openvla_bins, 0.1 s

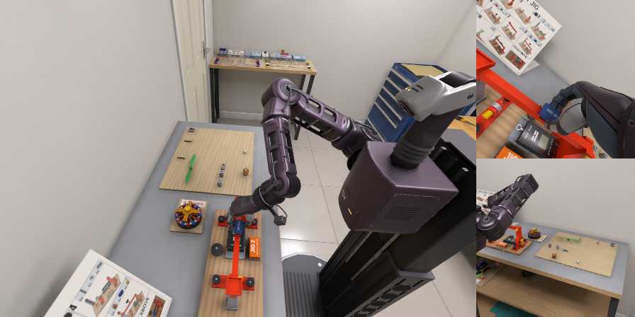R 2 200 653, -11 78 61, -99 -13 -1, 20, tips 12 25 105, 20 56 105, 6 57 106, -9 36 47, -18 35 43. Base. Camera 1614, 4 -75 -66

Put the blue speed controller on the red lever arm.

128 129 128 128 128 128 14 128 128 128 128 128 128 128 128 128 128 128 128 128 128 128 128 128 128
